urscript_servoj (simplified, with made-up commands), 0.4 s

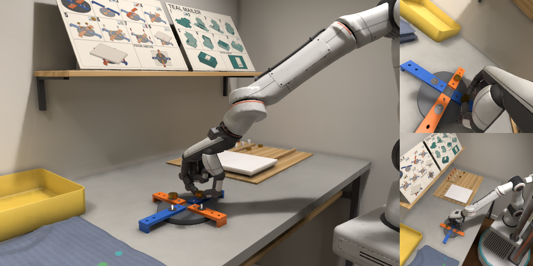R joints -55 9 117 -57 39 67, 438 420 27, 0 0 -100, 97 23 -1, 9, tips 23 44 155, 25 86 156, 9 63 99, -14 59 88, -31 58 79. Torso joints 368. Base. Camera -263 913 358, 81 -56 -18, -57 -82 0
servoj([-0.9676, 0.1553, 2.0503, -0.9863, 0.6840, 1.1711])
rq_move(238)
set_thumb([0.023, 0.044, 0.155])
set_index([0.025, 0.086, 0.156])
set_middle([0.009, 0.063, 0.099])
set_ring([-0.014, 0.059, 0.088])
set_little([-0.031, 0.058, 0.079])
set_torso([0.368])
set_base([0.000, 0.000, 0.0000])

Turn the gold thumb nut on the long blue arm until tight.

servoj([-0.9695, 0.1568, 2.0486, -0.9879, 0.6866, 1.1720])
rq_move(234)
set_thumb([0.012, 0.044, 0.155])
set_index([0.036, 0.086, 0.156])
